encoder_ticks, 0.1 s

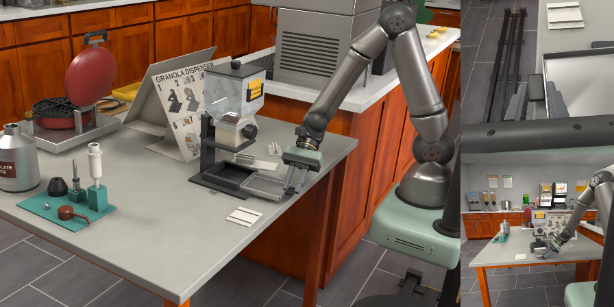R joints -9 19 10 136 77 43 36, 356 270 30, -7 72 -69, 100 10 1, 25. Torso joints 375. Base. Camera -173 1480 709, 48 -78 -41, -84 -54 4
1948,2268,2165,3592,2920,2539,2453,25,375,0,0,2048

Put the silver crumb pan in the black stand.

1941,2273,2170,3584,2960,2515,2460,15,375,0,0,2048
